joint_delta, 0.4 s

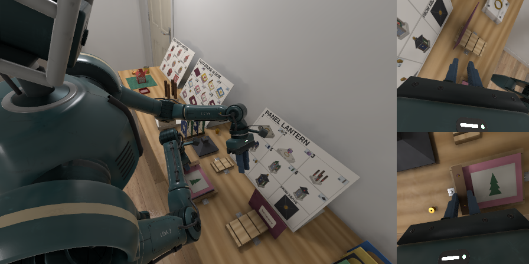R joints 35 -12 -78 84 13 -97 -107, 338 157 55, 34 4 -94, 13 -99 1, 21. L joints 50 16 -47 85 -113 84 -17, 506 -10 177, 4 -54 -84, -91 -36 19, 22. Torso joints 473. Base. Camera 164 -336 714, 31 69 -66, 93 -35 7

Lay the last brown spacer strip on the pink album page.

R497501496491497511501479 B500500500
